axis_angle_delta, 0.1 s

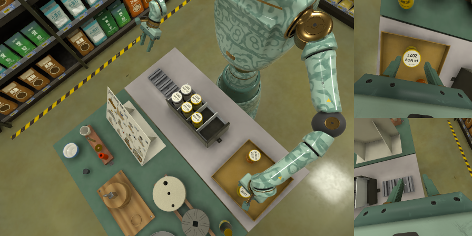R 410 -366 217, 64 0 -77, 1 -100 0, 50. L 525 498 136, 15 -1 -99, 1 -100 1, 61. Base. Camera 656 395 1173, -11 -33 -94, -76 64 -13

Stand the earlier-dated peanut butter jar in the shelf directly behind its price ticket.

right position: 0.0 0.0 0.0
left position: 0.1 0.2 -0.1; rotation: 0.81 0.11 -0.58 0.4
base: 0.0 0.0 0.0
